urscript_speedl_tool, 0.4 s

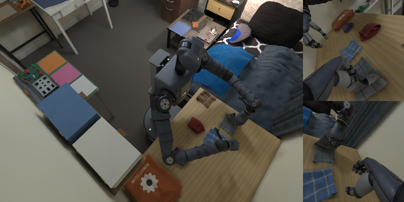R 506 1163 222, 14 99 3, 97 -14 20, 50, tips 15 14 125, 21 79 126, 4 80 125, -13 80 121, -27 82 110. L 630 1242 426, 7 99 7, 74 -10 67, 0, tips 15 -43 124, 23 -52 126, 2 -48 126, -12 -47 122, -28 -49 109. Base. Camera 1310, -3 90 44, 100 3 0

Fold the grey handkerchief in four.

speedl(in_tool([0.000, -0.001, 0.001, 0.00, 0.00, 0.00]), a=5) # right
rq_move(120) # right
set_thumb([0.000, 0.000, 0.000]) # right
set_index([0.000, 0.000, 0.000]) # right
set_middle([0.000, 0.000, 0.000]) # right
set_ring([0.000, 0.000, 0.000]) # right
set_little([0.000, 0.000, 0.000]) # right
speedl(in_tool([-0.001, -0.003, -0.001, 0.00, 0.00, 0.00]), a=5) # left
rq_move(255) # left
set_thumb([0.000, 0.000, 0.000]) # left
set_index([0.000, 0.000, 0.000]) # left
set_middle([0.000, 0.000, 0.000]) # left
set_ring([0.000, 0.000, 0.000]) # left
set_little([0.000, 0.000, 0.000]) # left
set_base([0.000, 0.000, 0.000])
